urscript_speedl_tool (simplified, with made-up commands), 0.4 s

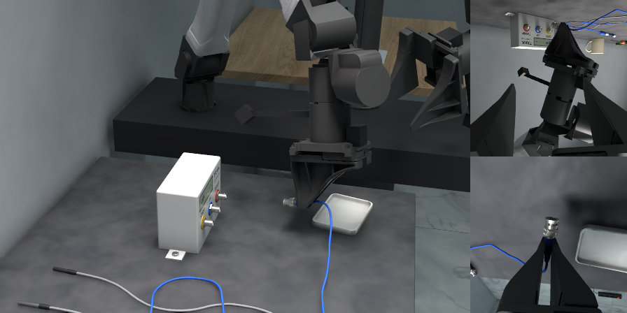R 106 503 893, 5 96 -29, 50 23 84, 8. L 257 405 994, -86 35 -38, 44 10 -89, 75. Camera 564, 1 44 90, 100 -1 0

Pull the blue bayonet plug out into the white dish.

right: speedl(in_tool([-0.043, 0.098, -0.006, -0.22, -0.07, 0.98]), a=5)
right: rq_move(255)
left: speedl(in_tool([0.000, 0.000, 0.000, 0.00, 0.00, 0.00]), a=5)
left: rq_move(0)
